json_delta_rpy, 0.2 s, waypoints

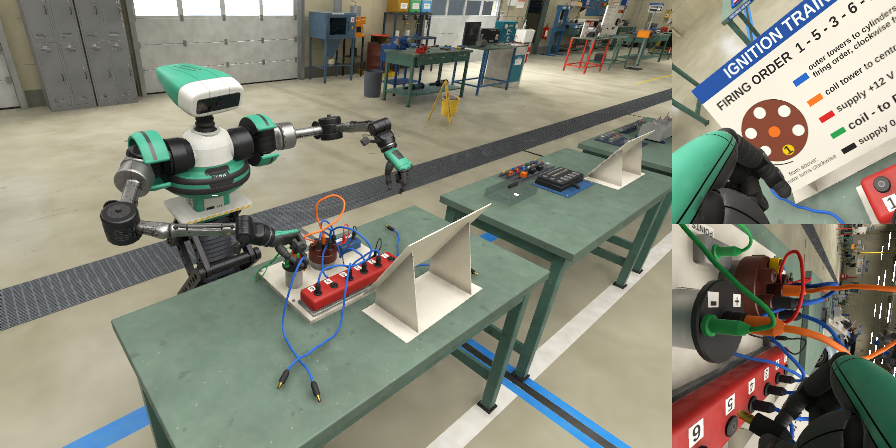R 520 68 170, 64 38 -66, -50 87 2, 0, tips 21 37 123, 16 60 125, 7 45 62, -10 43 56, -21 42 51. L 508 473 312, 0 -1 -100, -99 -14 0, 16, tips 15 -25 124, 15 -68 125, 7 -44 74, -10 -41 66, -21 -39 60. Base. Camera 1429 -570 917, -67 56 -48, 63 78 4

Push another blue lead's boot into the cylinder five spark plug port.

{"right": {"position": {"x": 20.2, "y": 47.0, "z": -15.9}, "rotation": {"roll": 0.6, "pitch": -2.1, "yaw": 0.7}, "thumb": {"thumb_x": -1.2, "thumb_y": 31.8, "thumb_z": -16.9}, "index": {"index_x": 7.0, "index_y": -33.0, "index_z": -18.0}, "middle": {"middle_x": 0.1, "middle_y": 0.2, "middle_z": 0.9}, "ring": {"ring_x": -0.1, "ring_y": 0.2, "ring_z": -0.4}, "little": {"little_x": 0.3, "little_y": -0.7, "little_z": 0.4}}, "left": {"position": {"x": 0.4, "y": 0.5, "z": -0.3}, "index": {"index_x": -0.1, "index_y": -0.1, "index_z": 0.0}, "middle": {"middle_x": 0.0, "middle_y": -0.1, "middle_z": 0.0}, "ring": {"ring_x": 0.0, "ring_y": 0.0, "ring_z": -0.6}, "little": {"little_x": 0.1, "little_y": 0.0, "little_z": -0.6}}, "base": {"forward": 0.0, "left": -0.1, "turn_left": 0.0}}
